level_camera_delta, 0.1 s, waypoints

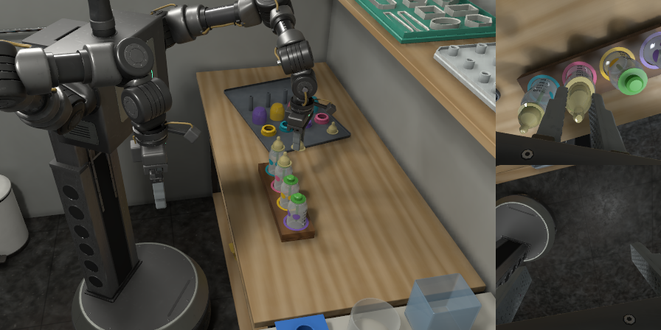R -189 676 816, 0 100 0, 21 0 -98, 110. L 158 852 1228, -1 100 0, -39 0 -92, 25. Base. Camera 1855, 0 61 80, 100 -1 0

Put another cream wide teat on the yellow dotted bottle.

R500500500500501500500 L491492469500504499496 B500500500
